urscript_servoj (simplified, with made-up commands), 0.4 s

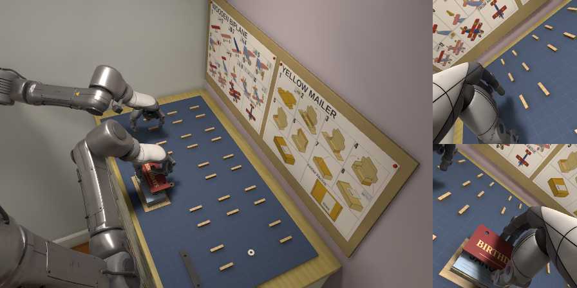R joints 24 8 -64 106 -12 -100 77, 492 38 80, 1 0 -100, 99 -15 1, 55, tips 13 14 134, 26 85 135, 7 85 136, -11 44 69. L joints 16 40 -39 116 15 -72 45, 571 226 89, 0 0 -100, -99 15 0, 45, tips 12 -9 133, 16 -94 135, 6 -47 80, -11 -44 71. Torso joints 898. Base. Camera 223 -576 868, 45 55 -70, 81 -58 7
right: servoj([0.4258, 0.1474, -1.1239, 1.8523, -0.2061, -1.7505, 1.3499])
right: rq_move(120)
right: set_thumb([0.013, 0.014, 0.134])
right: set_index([0.026, 0.085, 0.135])
right: set_middle([0.007, 0.085, 0.136])
right: set_ring([-0.011, 0.044, 0.069])
left: servoj([0.2802, 0.6931, -0.6851, 2.0323, 0.2705, -1.2570, 0.7811])
left: rq_move(143)
left: set_thumb([0.012, -0.009, 0.133])
left: set_index([0.016, -0.094, 0.135])
left: set_middle([0.006, -0.047, 0.080])
left: set_ring([-0.011, -0.044, 0.071])
set_torso([0.898])
set_base([0.000, 0.000, 0.0000])

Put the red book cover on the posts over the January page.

right: servoj([0.3977, 0.1530, -1.1518, 1.8742, -0.2253, -1.7614, 1.3560])
right: rq_move(126)
right: set_thumb([0.013, 0.016, 0.134])
right: set_middle([0.007, 0.084, 0.135])
left: servoj([0.2806, 0.6926, -0.6853, 2.0305, 0.2704, -1.2560, 0.7807])
left: rq_move(200)
left: set_thumb([0.016, -0.025, 0.122])
left: set_index([0.017, -0.078, 0.124])
left: set_middle([0.006, -0.047, 0.081])
left: set_ring([-0.011, -0.044, 0.070])
set_base([0.000, 0.000, 0.0004])
